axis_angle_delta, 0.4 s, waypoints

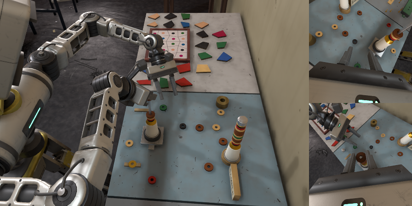R 415 160 239, 38 58 -72, 84 -54 1, 30. L 468 281 116, 32 -63 -71, -89 -46 0, 47. Base. Camera 535 -427 848, -12 66 -74, 99 11 -5

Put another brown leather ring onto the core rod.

right position: 0.1 0.1 -3.2; rotation: -0.68 0.73 -0.01 0.3; gripper: 2.0
left position: 0.0 0.0 0.0; rotation: 0.03 1.00 -0.05 0.1
base: 0.0 0.0 0.0
